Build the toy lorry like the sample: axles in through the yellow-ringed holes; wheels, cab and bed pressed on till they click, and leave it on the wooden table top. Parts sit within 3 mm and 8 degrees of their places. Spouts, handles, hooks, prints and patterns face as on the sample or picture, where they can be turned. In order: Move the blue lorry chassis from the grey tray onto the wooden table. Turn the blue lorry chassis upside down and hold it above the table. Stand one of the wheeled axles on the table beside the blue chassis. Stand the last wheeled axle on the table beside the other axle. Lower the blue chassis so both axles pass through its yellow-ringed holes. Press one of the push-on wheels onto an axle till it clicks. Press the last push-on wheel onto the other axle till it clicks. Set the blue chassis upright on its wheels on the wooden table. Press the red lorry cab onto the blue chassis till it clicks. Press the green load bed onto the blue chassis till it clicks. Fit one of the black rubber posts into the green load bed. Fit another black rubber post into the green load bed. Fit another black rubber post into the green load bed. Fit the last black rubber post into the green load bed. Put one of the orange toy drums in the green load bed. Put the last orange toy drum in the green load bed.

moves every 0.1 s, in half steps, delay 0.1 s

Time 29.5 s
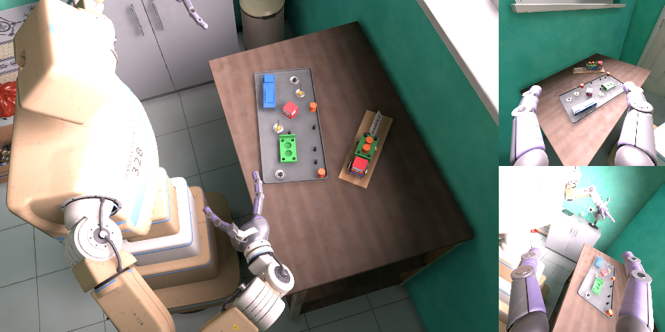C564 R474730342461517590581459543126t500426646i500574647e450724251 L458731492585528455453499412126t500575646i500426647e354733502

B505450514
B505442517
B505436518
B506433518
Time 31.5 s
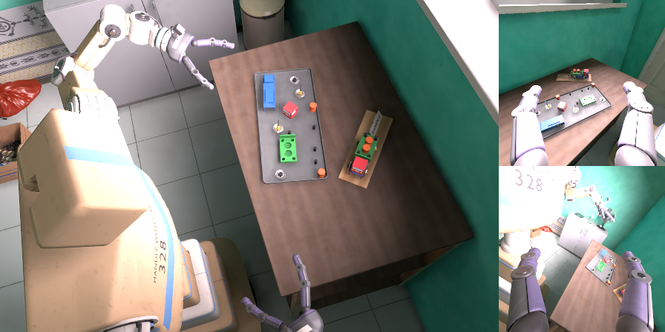C564 R496730292450517585575459552126t500426646i500574647e484724199 L462730439589529466464499407126t500575646i500426647e357733436

Lt500513492i500487493
Lt500522486i500478487
Lt500522483i500476484
Lt500515487i500482487
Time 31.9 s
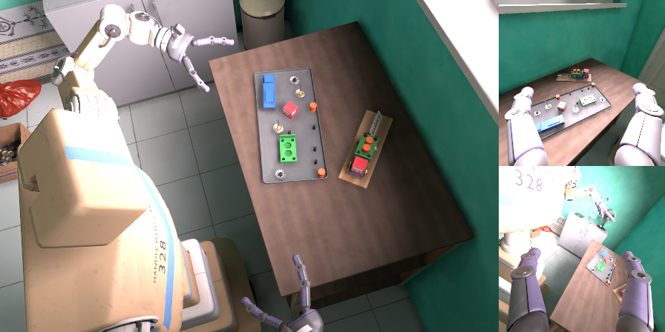C564 R496730293450517585575459552126t500426646i500574647e484724199 L462730439589529466464499407126t500591636i500411639e357733436

hold
hold
hold
L506512506498490501500t500495504i500506503
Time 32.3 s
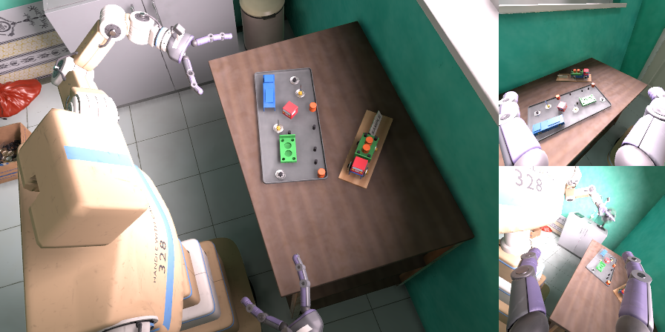C564 R496730293450517585575459552126t500426646i500574647e484724199 L462730439589529466464499407126t500601626i500398629e357733436

L515532516495478504500t500488510i500513508
L528556529491464505500t500488510i500513508
L538572536488452508500t500489509i500512508
L544582541486444510500t500489508i500513509
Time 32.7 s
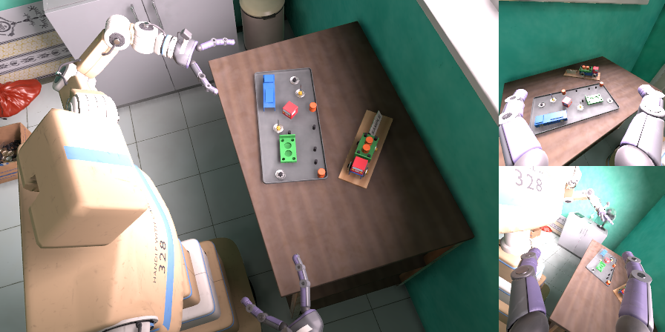C564 R496730292450517585575459552126t500426646i500574647e484724199 L467739444593530480481494402126t500590636i500410636e357737434

L546588542485438513500t500489508i500512508
L543586539485436513500t500489507i500512507
L542584535487434512500t500490504i500513504
L540578529488434514500t500490502i500512502
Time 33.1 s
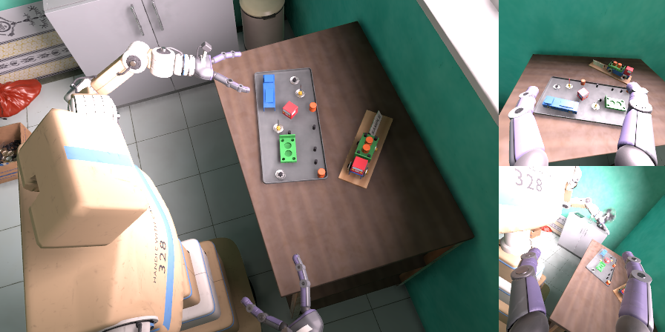C564 R496730293450517585575459552126t500426646i500574647e484724199 L477757454591538516524484404126t500577645i500424645e362748428

L539574526488436516500i500512501
L532560517490446514500t500496500i500512500e582562452
L526546509491456513500t500496500i500512500e573550451
L521538508493462511500t500490500i500511500e564534464
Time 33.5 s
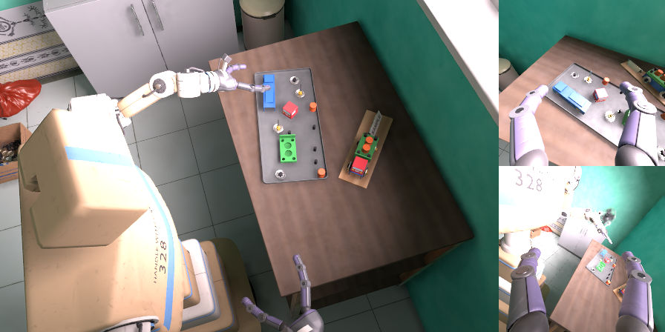C564 R496730292450517585575459552126t500426646i500574647e484724199 L484772460574548547561481423112t500568646i500439647e377762419

L523536506491462511500t500490500i500512500e560502511
L520538504491462513500t500491500i500512500
L514540506494462514500t500492500i500512500e580450584
L511542509494460514500t500493500i500512500e607448568
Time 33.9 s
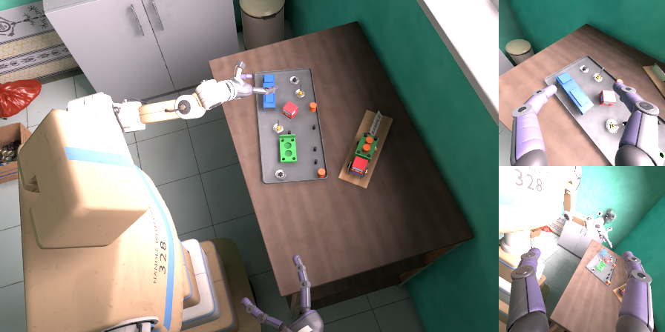C564 R496730292450517585575459552126t500426646i500574647e484724199 L489780460556557560580483443087t500557646i500453647e389763420

L515542508492454515500t500492500i500510500e632446543
L518540505491450517500t500491500i500505500
L521540502491448519500t500491500i500504500
L522538497491448519500t500491500i500502500
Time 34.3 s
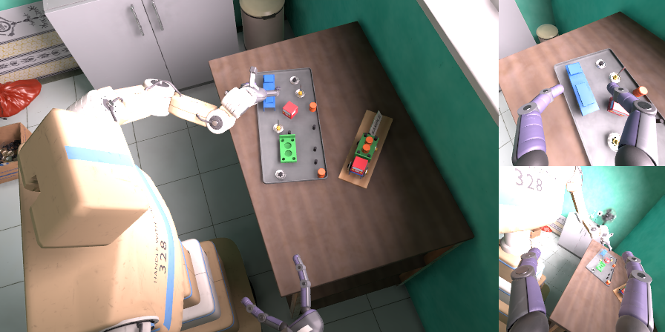C564 R496730292450517585575459552126t500426646i500574647e484724199 L491789463527565571596491472067t500547646i500463647e413753430

L517528495492458515500t500492500
L509518495493470511500t500498499i500505499
L501510498495484506500t500489498i500519496
Lt500498500i500503500
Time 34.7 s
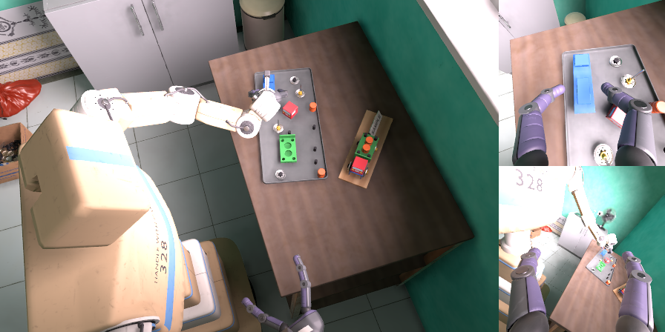C564 R496730292450517585575459552126t500426646i500574647e484724199 L494795462501570571600499499055t500539646i500467646e432750421

Lt500498501i500495501
Lt500502501
hold
hold
